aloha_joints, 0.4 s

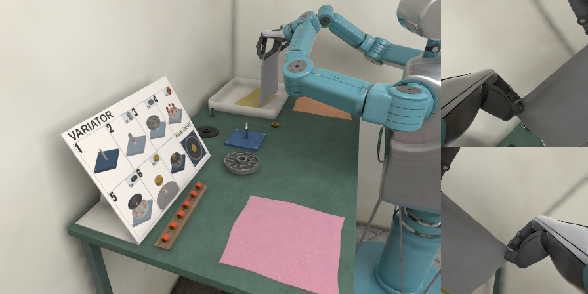R joints 100 31 -54 81 47 -67 30, 749 -174 250, 41 9 -91, 89 19 42, 0, tips 16 32 123, 22 45 124, 5 46 125. L joints 106 2 -64 75 21 -96 64, 706 21 250, 41 9 -91, -89 -20 -42, 0, tips 16 -34 123, 20 -46 124, 4 -44 124. Torso joints 160. Base. Camera -37 1072 565, 59 -63 -50, -73 -68 0
[1.842, 0.042, -1.109, 1.306, 0.362, -1.678, 1.125, 0.00, 0.016, -0.034, 0.123, 0.020, -0.046, 0.124, 0.004, -0.044, 0.124, 1.743, 0.543, -0.950, 1.407, 0.826, -1.163, 0.528, 0.00, 0.016, 0.032, 0.123, 0.022, 0.045, 0.124, 0.005, 0.046, 0.125, 0.160, 0.000, 0.000, 0.000]

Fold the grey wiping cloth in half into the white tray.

[1.879, 0.030, -1.080, 1.334, 0.385, -1.747, 1.110, 0.00, 0.017, -0.046, 0.119, 0.019, -0.036, 0.120, 0.004, -0.041, 0.122, 1.777, 0.565, -0.931, 1.455, 0.856, -1.232, 0.531, 0.00, 0.017, 0.045, 0.120, 0.020, 0.036, 0.120, 0.004, 0.041, 0.122, 0.160, 0.000, 0.000, 0.000]
